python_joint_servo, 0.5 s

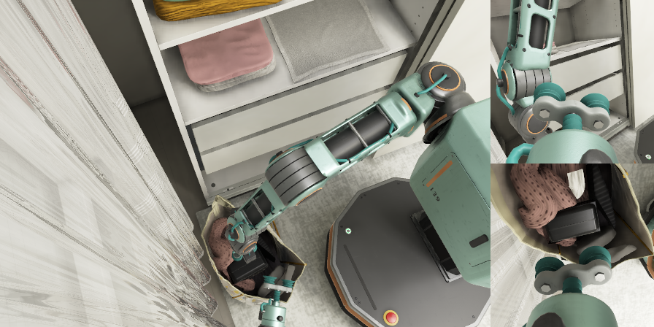R joints 98 -12 -6 82 -8 -15 -84, 544 -176 470, 0 1 -100, -99 -14 0, 40. L joints 68 23 90 72 19 -70 27, 503 -34 734, -51 -86 8, -79 42 -44, 40. Torso joints 450. Camera 598 89 1765, -11 -38 -92, -93 36 -3
right.servo_j([1.706, -0.216, -0.100, 1.431, -0.140, -0.269, -1.470])
right.gripper.move(0.040)
left.servo_j([1.194, 0.404, 1.571, 1.265, 0.324, -1.223, 0.479])
left.gripper.move(0.040)
torso.move(0.450)

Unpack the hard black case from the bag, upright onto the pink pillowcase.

right.servo_j([1.453, -0.202, -0.124, 1.148, -0.112, -0.305, -1.460])
right.gripper.move(0.000)
left.servo_j([1.193, 0.404, 1.570, 1.265, 0.324, -1.223, 0.478])
